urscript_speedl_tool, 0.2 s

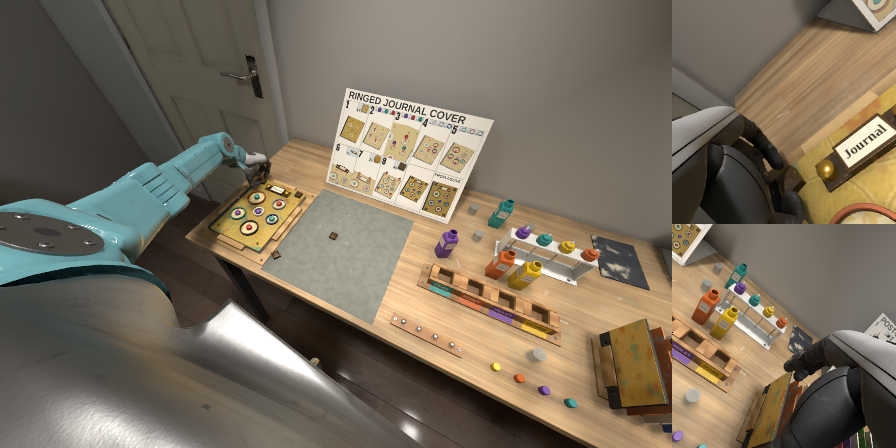R 446 369 40, 0 100 0, 56 0 83, 96, tips 15 -12 123, 21 106 124, 4 106 125. L -252 577 654, 0 100 0, -40 0 -92, 16, tips 17 -25 106, 17 -69 108, 6 -43 74. Base. Head 34 51. Camera 599, 0 78 63, 100 0 0

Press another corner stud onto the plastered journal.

speedl(in_tool([0.000, 0.000, 0.000, 0.00, 0.00, 0.00]), a=5) # right
rq_move(0) # right
set_thumb([0.000, 0.000, 0.000]) # right
set_index([0.000, 0.000, 0.000]) # right
set_middle([0.000, 0.000, 0.000]) # right
speedl(in_tool([0.006, 0.002, 0.004, 0.00, 0.00, -0.18]), a=5) # left
rq_move(214) # left
set_thumb([0.000, 0.000, 0.000]) # left
set_index([0.000, 0.000, 0.000]) # left
set_middle([0.000, 0.000, 0.000]) # left
set_base([0.000, 0.000, 0.00])
set_head([0.00, 0.00])
